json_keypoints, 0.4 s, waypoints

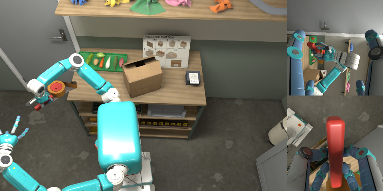R 455 -243 416, 15 -13 -98, -3 -99 13, 27, tips 0 -20 122, 20 0 121, 0 21 122, -21 0 122. L 533 -11 581, 6 -98 -20, 72 -10 69, 126, tips 0 73 123, 73 0 123, 0 -72 123, -72 0 123. Base. Camera -81 562 1642, -7 -54 -84, -99 12 0
{"right": {"points": [436.7, -227.5, 533.4, 455.4, -219.7, 412.8, 454.1, -266.8, 418.9], "thumb": [0.0, -20.1, 121.5], "index": [20.1, 0.0, 121.4], "middle": [0.0, 20.8, 122.2], "ring": [-21.0, 0.0, 122.2]}, "left": {"points": [525.9, 106.8, 605.4, 584.8, -18.0, 631.8, 480.3, -3.1, 530.8], "thumb": [0.0, 72.6, 123.1], "index": [72.8, 0.0, 123.4], "middle": [0.0, -72.3, 123.4], "ring": [-72.1, 0.0, 123.4]}, "base": [0.0, 0.0, 0.000]}

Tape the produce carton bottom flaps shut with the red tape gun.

{"right": {"points": [438.1, -225.7, 534.1, 455.5, -226.8, 414.3, 454.6, -258.9, 418.9], "thumb": [0.0, 7.9, 103.5], "index": [-18.9, 1.0, 92.4], "middle": [-1.0, -20.2, 85.3], "ring": [20.0, 1.0, 84.3]}, "left": {"points": [526.5, 107.2, 605.1, 585.4, -17.6, 631.6, 480.9, -2.8, 530.6], "thumb": [0.0, 72.7, 123.0], "index": [72.0, 0.0, 123.8], "middle": [0.0, -72.2, 123.6], "ring": [-72.4, 0.0, 123.3]}, "base": [-19.7, 2.2, -0.041]}
